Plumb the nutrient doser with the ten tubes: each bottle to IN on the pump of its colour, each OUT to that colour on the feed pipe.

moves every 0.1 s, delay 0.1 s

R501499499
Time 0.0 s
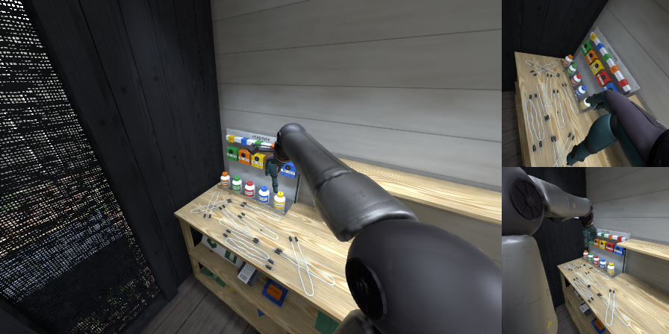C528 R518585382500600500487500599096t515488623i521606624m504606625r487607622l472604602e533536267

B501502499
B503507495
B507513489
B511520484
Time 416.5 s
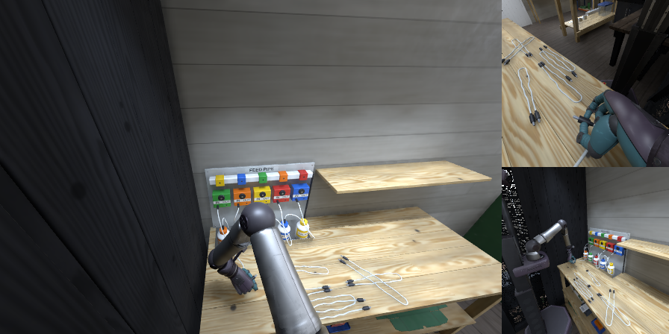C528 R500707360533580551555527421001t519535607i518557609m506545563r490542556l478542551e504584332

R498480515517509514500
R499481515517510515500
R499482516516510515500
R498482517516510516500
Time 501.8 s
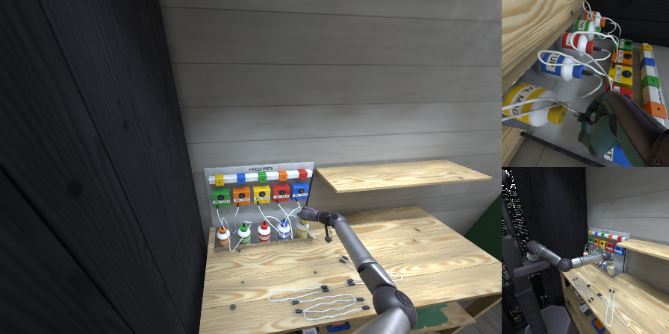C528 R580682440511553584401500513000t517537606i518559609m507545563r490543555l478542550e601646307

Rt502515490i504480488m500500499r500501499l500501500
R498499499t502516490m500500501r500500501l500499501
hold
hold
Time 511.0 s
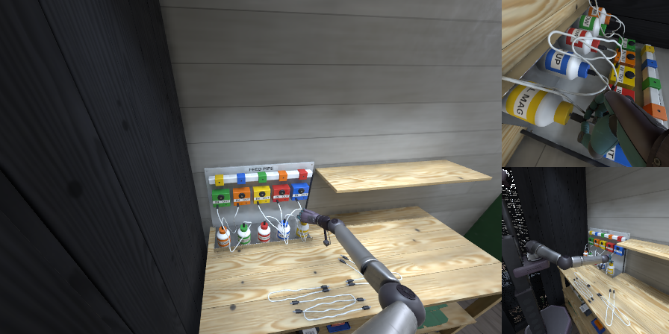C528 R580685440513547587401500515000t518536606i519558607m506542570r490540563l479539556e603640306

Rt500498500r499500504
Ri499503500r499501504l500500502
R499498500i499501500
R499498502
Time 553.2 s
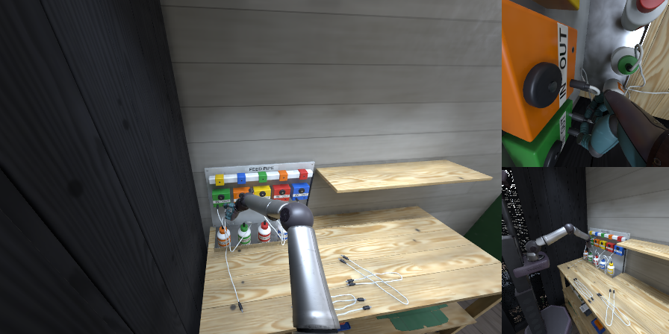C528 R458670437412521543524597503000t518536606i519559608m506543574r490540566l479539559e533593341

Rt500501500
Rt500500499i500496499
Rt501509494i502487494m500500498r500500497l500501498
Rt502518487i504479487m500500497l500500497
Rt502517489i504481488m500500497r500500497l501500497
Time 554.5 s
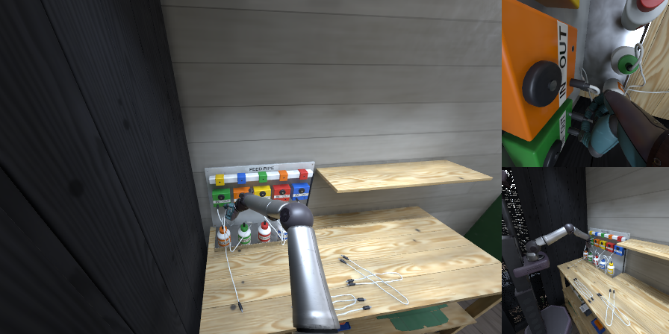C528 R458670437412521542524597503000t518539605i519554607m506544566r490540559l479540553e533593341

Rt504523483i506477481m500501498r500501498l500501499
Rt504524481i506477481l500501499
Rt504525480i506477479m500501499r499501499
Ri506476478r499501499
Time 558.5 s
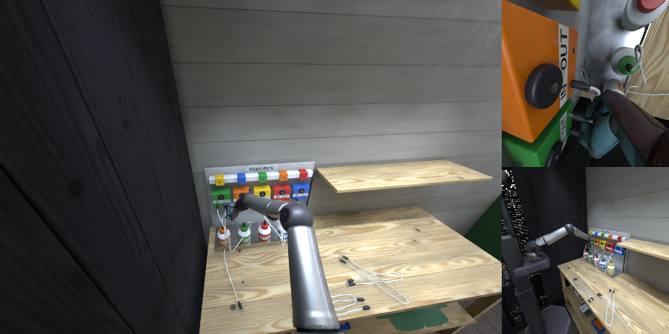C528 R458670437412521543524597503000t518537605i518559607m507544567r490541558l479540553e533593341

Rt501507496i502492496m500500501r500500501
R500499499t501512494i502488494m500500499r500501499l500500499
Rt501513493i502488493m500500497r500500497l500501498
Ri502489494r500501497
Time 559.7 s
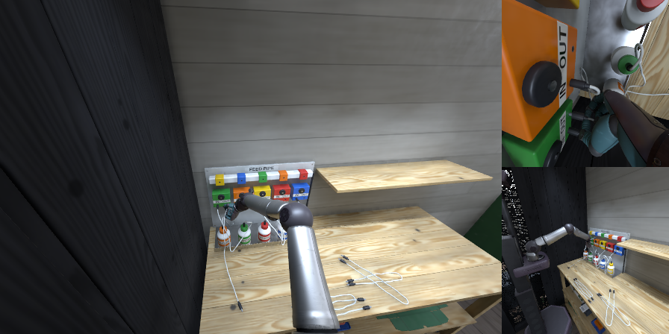C528 R458670437412521543524597503000t518541604i520556606m507545563r490543556l478542551e533593341

R499496506t504521485i504479485
R499496506t505524482i506477483
Rt505525480i506475481
R501497505t505526479i506474480
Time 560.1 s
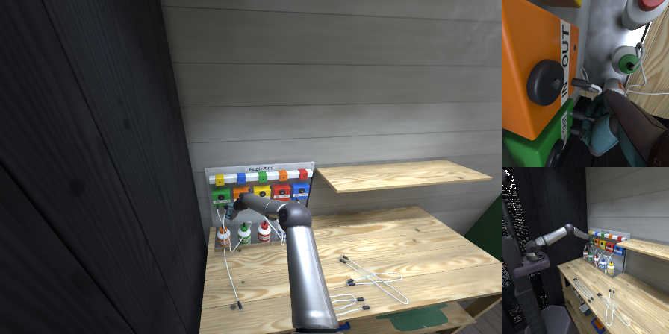C528 R457670438412521542524597503000t518542603i519556605m507545562r490543556l478542551e532594342

Rt505525480i506474481
hold
hold
R502496506
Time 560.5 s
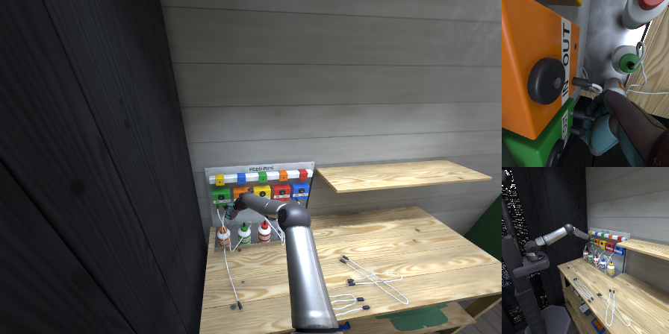C528 R457670438412521543524597502000t518544602i519556605m507545562r490543556l478542551e532594342

R502496507
R501496508
R502495509
R502495509
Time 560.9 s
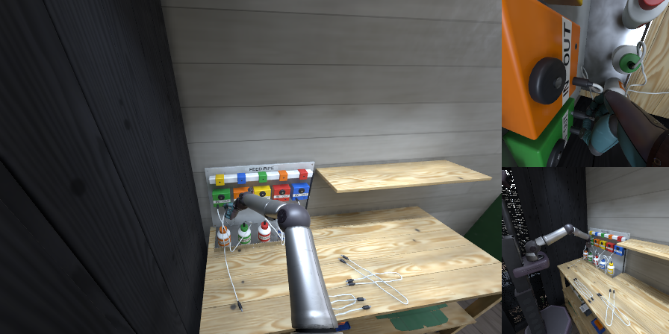C528 R457670439412521543524597502000t518544602i519556604m507545562r490543556l478542551e531595343

Rt505524481i506474482
hold
hold
R503496510
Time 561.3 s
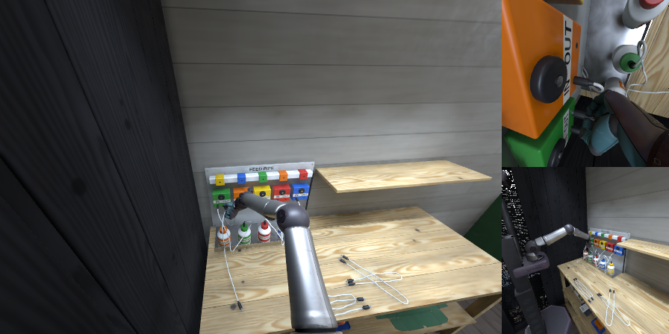C528 R457670439412521543524597502000t518544602i519556604m507545562r490543556l478542551e531595343

R503495511
R503495513
R504494514
hold
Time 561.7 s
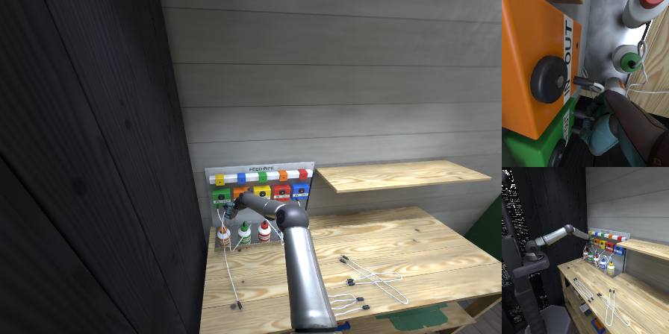C528 R456670440412521543524597502000t518544602i519556604m507545562r490543556l478542551e530595343

hold
hold
R504496503t505523483i506475484
R503497496t504521484i505477485
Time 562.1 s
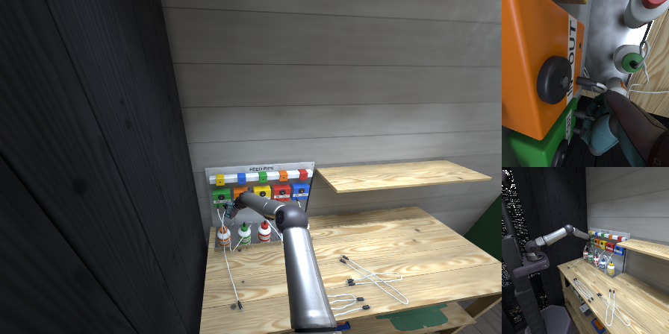C528 R457669441412521543524597502000t518544602i519556604m507545562r490543556l478542551e530596343

R503497495t503514491i504483491m500499503r500499502l500499501
Rt500498500i500498499m500498507r500499503l501498505
Rt500486503i499509502m499500508r500498508
Rt500484503i498512502m499501509r500498505
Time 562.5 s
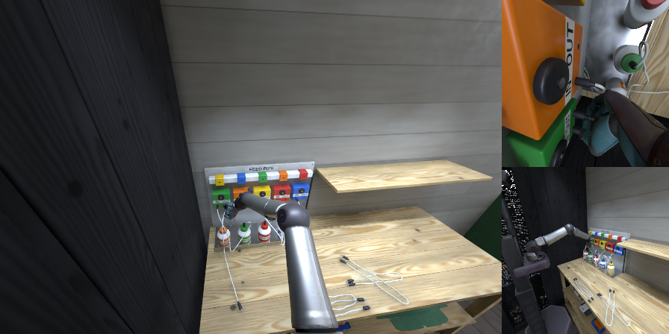C528 R457670438412521543524597503000t517542604i519556606m507544565r490542558l478541552e531594341

Rt500484503i499512501m499501508r500499503
Rt500494501i499507501m500499507r500500502l500500502
Ri500501500m500501505r500500502
R500501498i500498500m500501504r500500502
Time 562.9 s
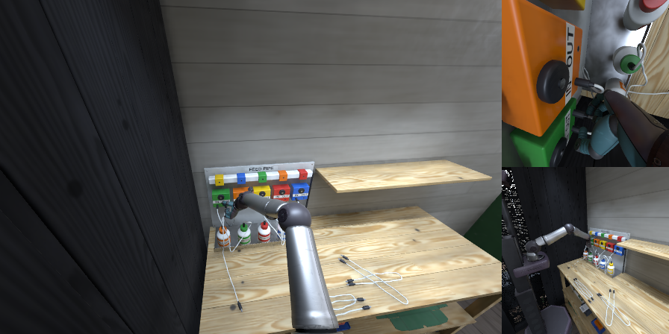C528 R457669438412521543524597503015t518526607i517569608m506543574r490541563l478540556e531593341

R504499496r500500502l500500502
R509498493i500498500
R517496485r500499501e520488495
R523494476l501499501e528480491
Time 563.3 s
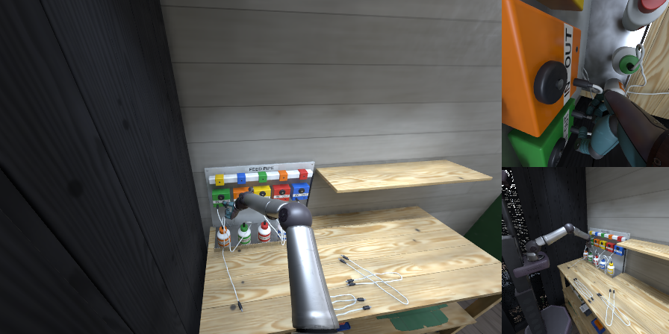C528 R458669438412521543524597503014t518527606i517567608m506544576r490541566l478540559e533593341

R527493463m500500499e534471485
R526493452m500500498e535467480
R521494449502496498500
R514495453503491496500m500500498
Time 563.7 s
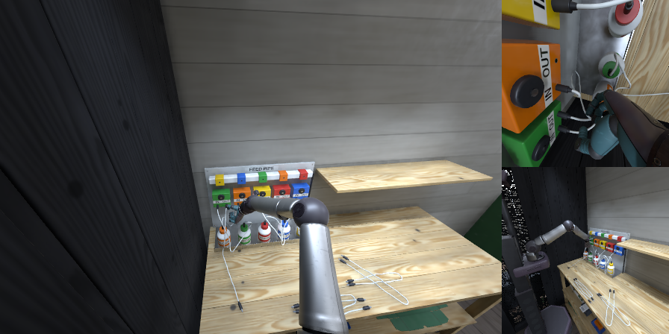C528 R466667427412521543524597503013t518527606i517567608m506544576r490540566l479539560e543584336

R509496463505485494500
R506498472506481493500
R505500478507478492500
R505502480507477492500
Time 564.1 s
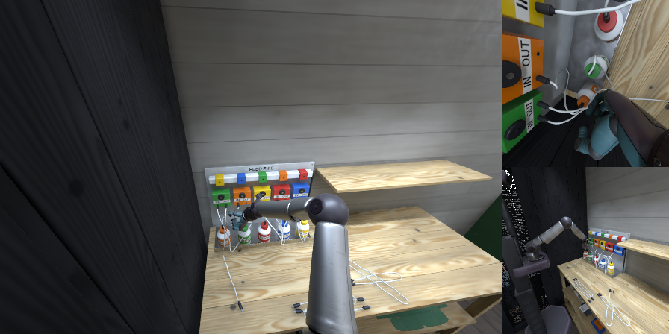C528 R469666414408524532529595512013t518527606i517566608m506544574r490540566l479539560e550577332

R504503481507477492500
R504503481507477493500
R503503482507477494500
R504504482507477494500
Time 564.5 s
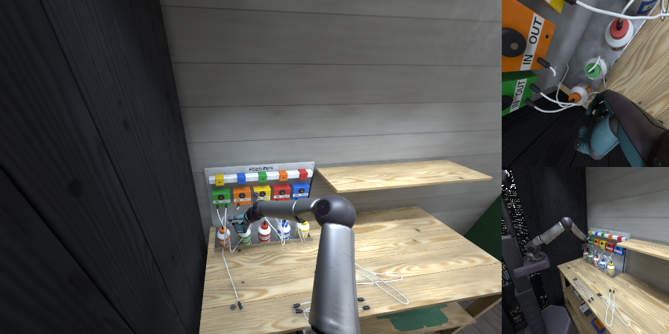C528 R470667406405531509532591528013t518527606i517566608m506544574r490540566l479539560e554578331

R504505482507477495500
R504506482507477495500
R504507482507477496500e511514504
R503507483507476496500e510514504
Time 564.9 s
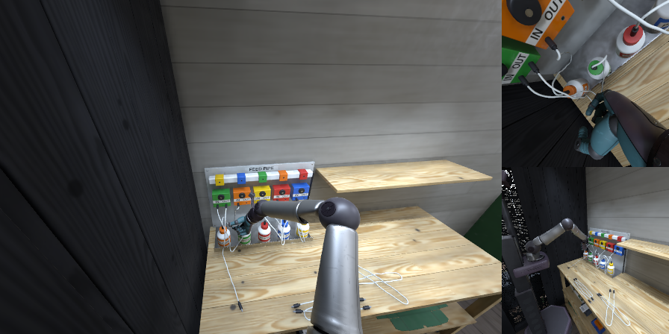C528 R472669400408537487528586543013t518527606i517566608m506544574r490540566l479539560e558581331

R503508483507476496500e509515505
R503508483507476497500
R502508483507476498500
R502509483507476498500
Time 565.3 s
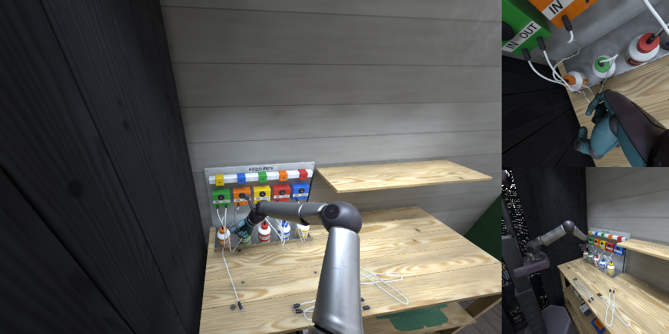C528 R473673393417543465518580556013t518527606i517566608m506544574r490540566l479539560e561586333

R502509483507476499500
R502509483507477499500
R502509483507477500500
R501510483507476500500
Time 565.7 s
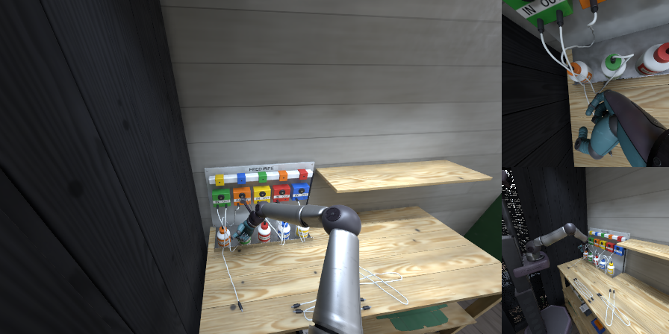C528 R474676387430548448503575566013t518527606i517566608m506544574r490540566l479539560e563590334

R502511483507476501500
R501511482506476501500
R501511483506476502500e503519505
R501511483506476502500e501520506
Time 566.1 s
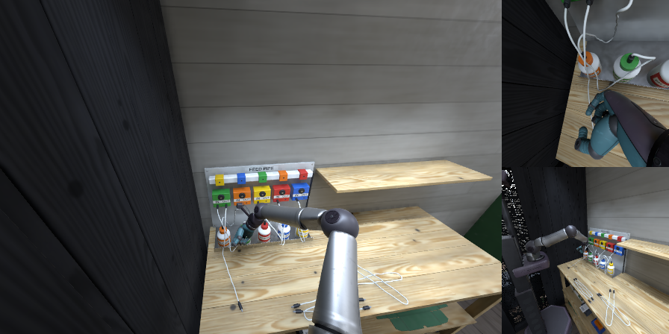C528 R475680381446552434483570570013t518527606i517566608m506544574r490540566l479539560e563595336

R502512483507476503500
R502512483506476503500
R501512483506477504500
R501512483506477504500
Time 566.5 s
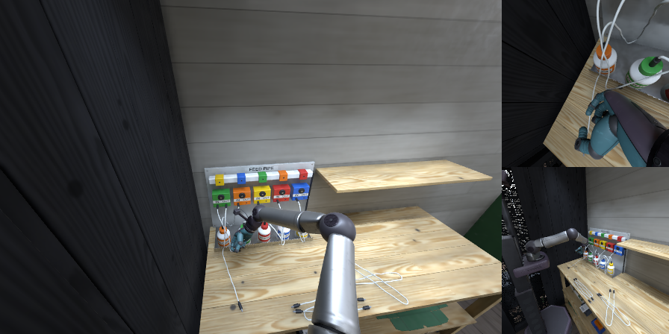C528 R476684375464556426462564567013t518527606i517566608m506544574r490540566l479539560e564601338

R501512483506477505500
R501513483506476505500
R501513483505476506500
R501513483505476506500e498520504
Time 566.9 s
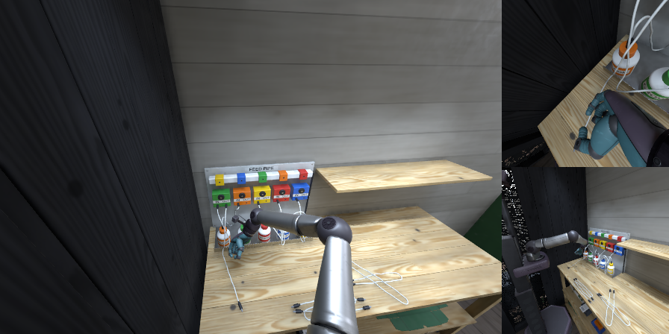C528 R477689370482560422442557558013t518527606i517566608m506544574r490540566l479539560e563606339

R502513483505477507500e499522504
R502513483505477507500e499521503
R502514484505477508500
R502513485505478507500
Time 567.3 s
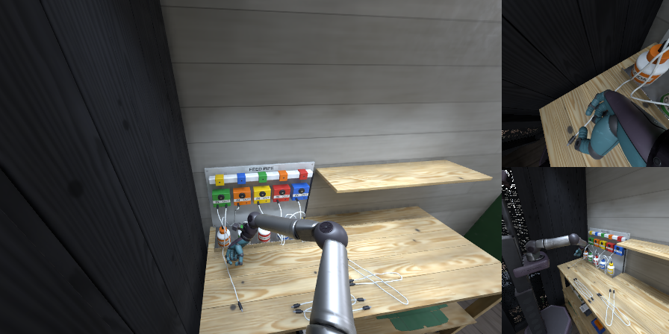C528 R478693365499564423424549542013t518527606i517566608m506544574r490540566l479539560e563613340

R501509489503485506500
R501504493502492503500
hold
hold
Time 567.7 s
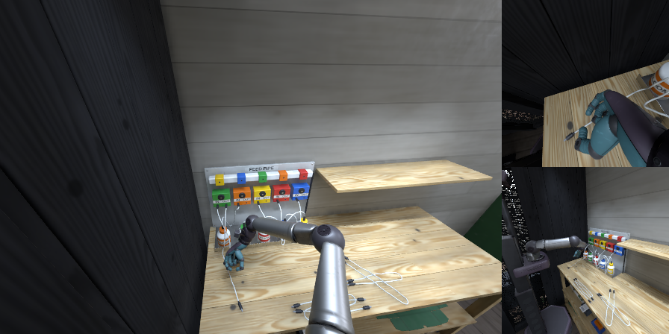C528 R479697361509567427414542528013t518527606i517566608m506544574r490540566l479539560e562617341

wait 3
R500500499
R499500499
hold
hold
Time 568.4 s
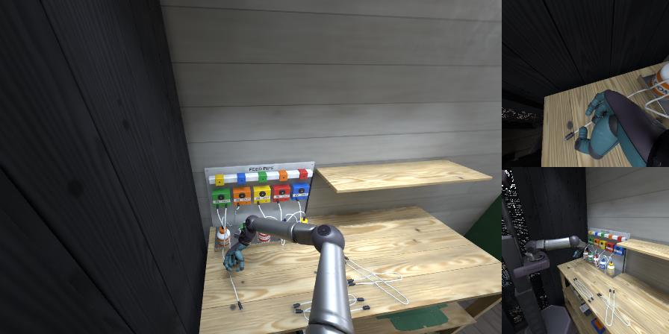C528 R479697361509568427413542528013t518527606i517566608m506544574r490540566l479539560e562617341

hold
R501504494501493503500
R502509489503485506500
R502514485504479509500
R502515484504478510500
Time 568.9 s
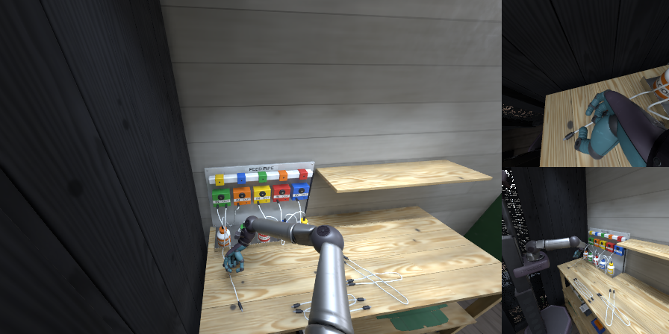C528 R479699360512569429411539522013t518527606i517566608m506544574r490540566l479539560e562619341

R502515484503478510500
R503515485503478511500
R503516485503478511500e497523500
R502516485503478512500
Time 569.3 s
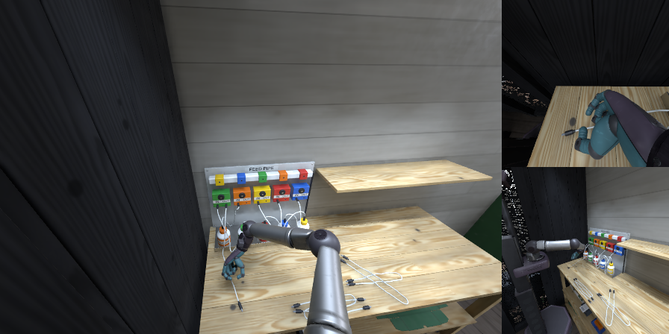C528 R480704355522574436404528499013t518527606i517566608m506544574r490540566l479539560e560625342

R502516486503479512500
R503516486503479513500
R503517487503479513500
R503519488502480513500
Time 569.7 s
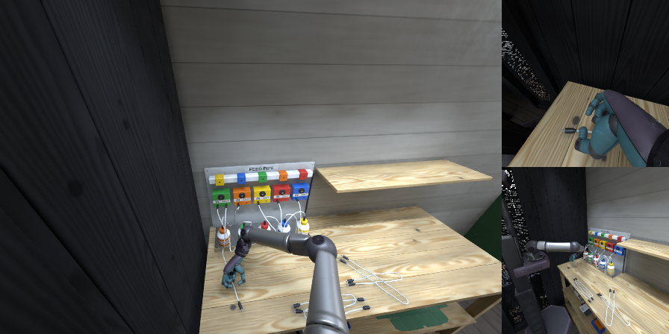C528 R481710351526579445404514476013t518527606i517566608m506544574r490540566l479539560e560632342

R502525488502482512500
R502530488501486510500
R502524491501491506500
hold
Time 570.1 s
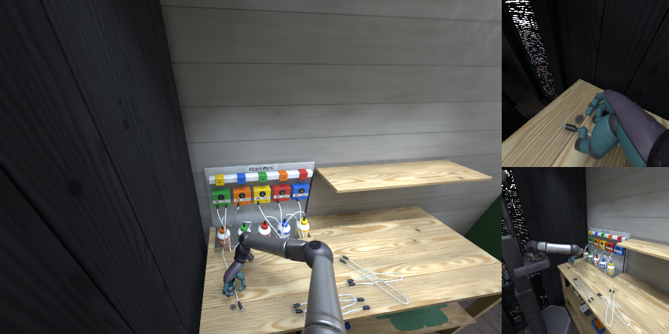C528 R482718347525584452410502456013t518527606i517566608m506544574r490540566l479539560e558639341

R501504498
hold
hold
hold
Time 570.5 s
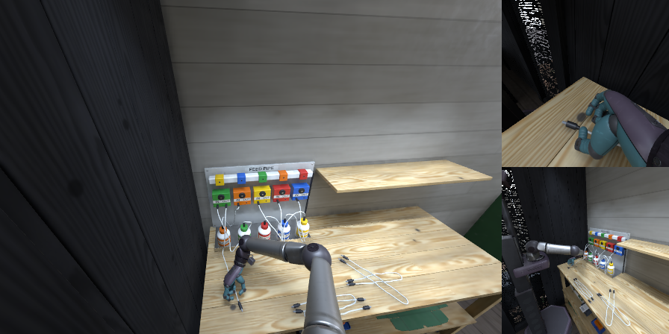C528 R482722346525585453412500453013t518527606i517566608m506544574r490540566l479539560e557641341

R504504495e506506496
R508509490
R511514486
R511515485500501500500
R509515488
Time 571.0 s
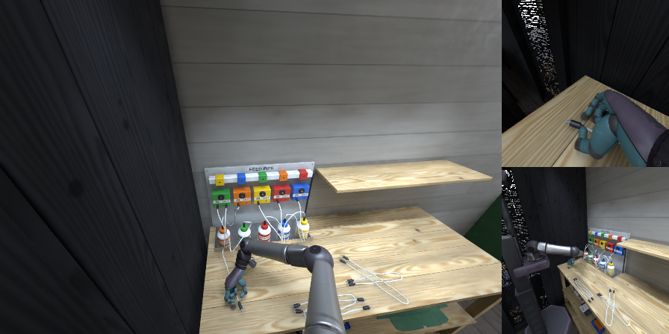C528 R484724344525585453412500453013t518527606i517566608m506544574r490540566l479539560e559643340

R506514491
R503510496
R501506498
R501503499
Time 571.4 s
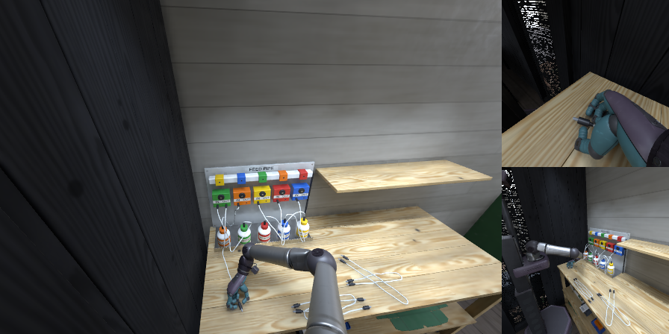C528 R486729341525585453411500454013t518527606i517566608m506544574r490540566l479539560e561645338

hold
hold
Rt500505500i501495500
hold
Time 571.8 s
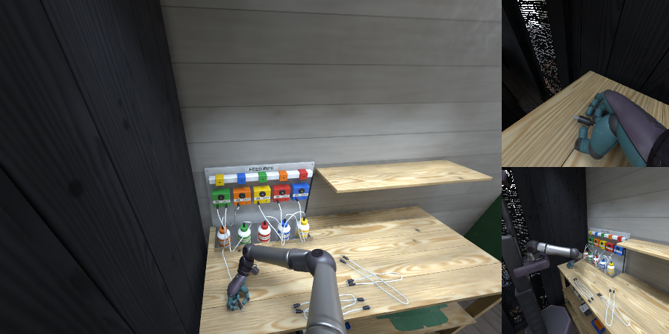C528 R486730341525585453411500454013t518527606i517566608m506544574r490540566l479539560e561646338

Ri501495500
Ri500495500
Rt500501500i500495500
Rt500502500i500495500
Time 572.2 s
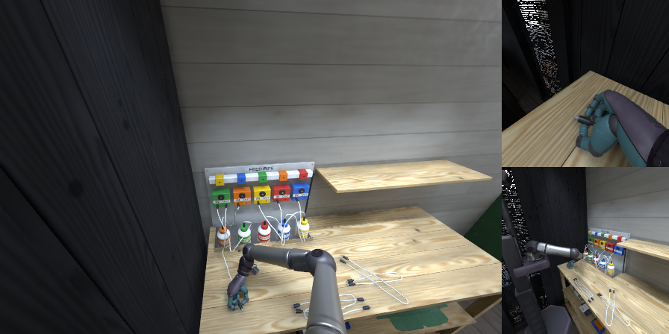C528 R486730341525585453411500454005t518532606i518561608m506544574r490540566l479539560e561646338

Rt500503500i500499500
Rt501507497i502492496m500500499r500500499l500500499
Rt502515491i504484490m500500497r500500497l500500497
Rt503521486i505479485l501500497
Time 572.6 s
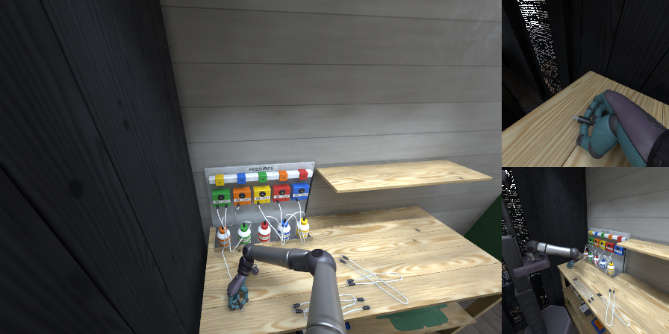C528 R486730341525585453411500454003t518533607i518558608m506544574r490540566l479539559e561646338

R500499499t502521487i504480486m500500497r500500497
R500498500m500500497r500500497l501501497
R499496501m500500497
R498491504m500500497r500500497
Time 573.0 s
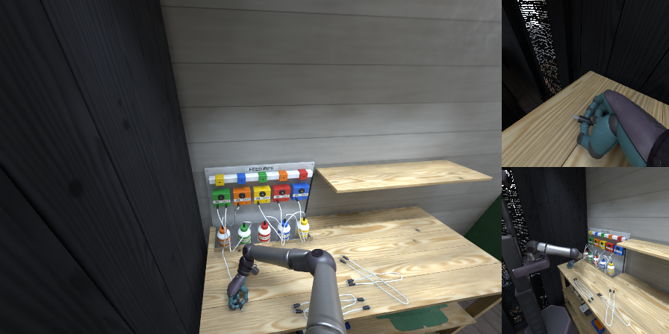C528 R486730341525585453411500454000t518535606i519557608m506544570r490540562l479539556e561646338

R496486507t503520487m500500497r500500497l500500498
R495475509
R495467509m500500497r500501497l500500498
R497471506
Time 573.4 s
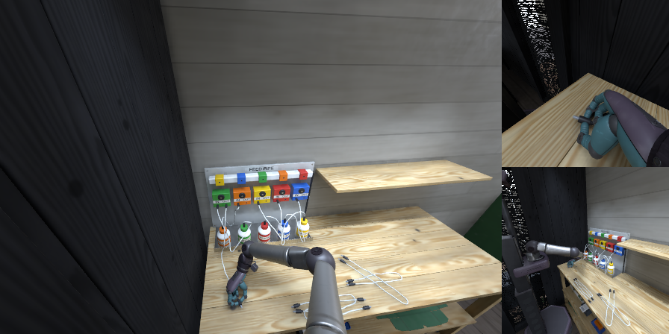C528 R485726343525585453411500453000t518535606i519557608m506544567r490540559l479540553e560643339

hold
Rm500501498r499501499l500501499
hold
hold
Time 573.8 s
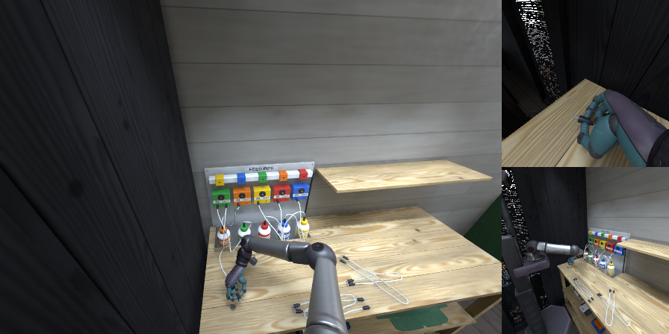C528 R484719345525585453411500453001t518535606i519557608m506544564r490541557l479541552e560639340

R500498499r500502499l500501499
R500494499e501499499
R500487499e501492499
R501478499e501483499
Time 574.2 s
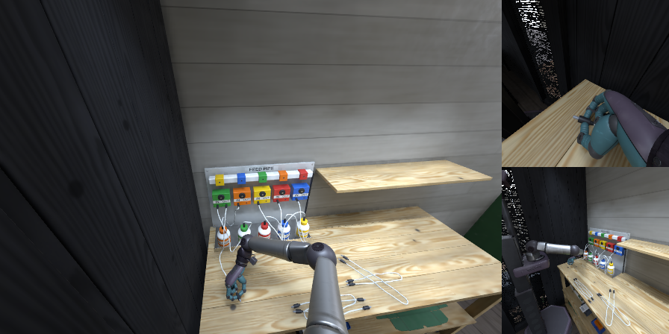C528 R484718345525585453411500454001t518535606i519557608m506545563r490543556l478542551e561639340

R501470500e501473500
R501469500e500471500
R500471499e500472500
R500473499e499474500
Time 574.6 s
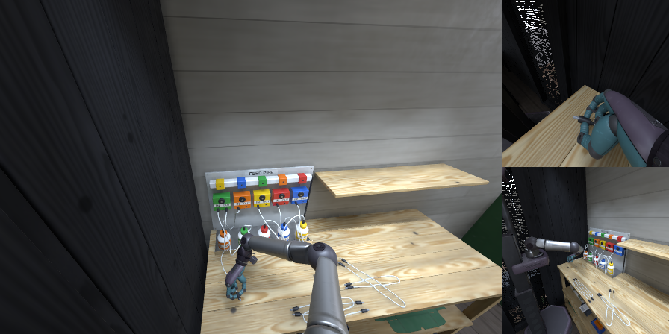C528 R484717345525585453411500454001t518535606i519557608m506545563r490543556l478542551e561640340

R500473499e499473500
R501474499e499474500
R501480499e498478500
hold
